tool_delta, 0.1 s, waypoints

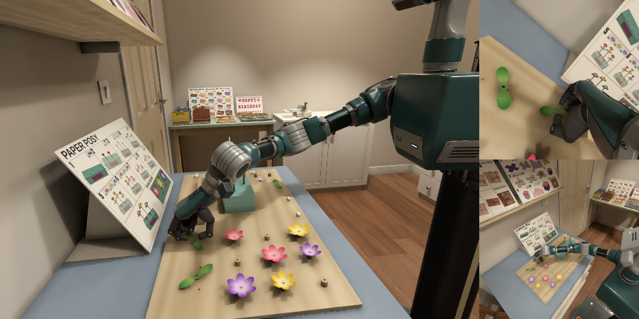R -126 390 539, 1 100 -1, -100 1 -9, 11, tips 17 28 106, 18 66 107, 6 43 75, -10 40 66, -21 39 60. Base. Camera 404, -1 32 95, 100 3 0

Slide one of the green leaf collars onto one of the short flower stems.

R500500508501499499501t500499500i500500500m499500500r500500500l500500500 B500500500
